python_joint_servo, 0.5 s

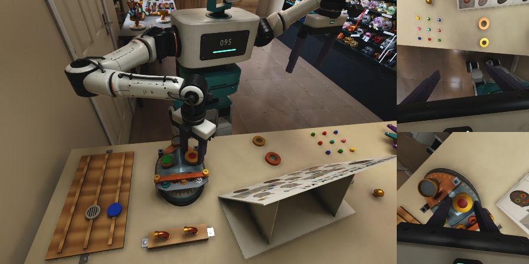R joints 89 54 -86 113 91 -93 -60, 421 -233 103, 0 0 -100, 88 48 0, 60. L joints 153 52 -120 115 -48 97 -125, 330 241 313, 0 0 -100, 0 -100 0, 128. Torso joints 381. Base. Camera 791 -383 610, -65 29 -70, 38 93 4
right.servo_j([1.561, 0.939, -1.505, 1.964, 1.590, -1.625, -1.042])
right.gripper.move(0.060)
left.servo_j([2.678, 0.915, -2.091, 2.012, -0.841, 1.692, -2.173])
left.gripper.move(0.128)
torso.move(0.381)
base.move(0.000, 0.000, 0.000)

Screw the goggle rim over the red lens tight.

right.servo_j([1.556, 0.939, -1.498, 1.965, 1.588, -1.628, -1.204])
right.gripper.move(0.046)
left.servo_j([2.678, 0.914, -2.091, 2.011, -0.841, 1.693, -2.174])
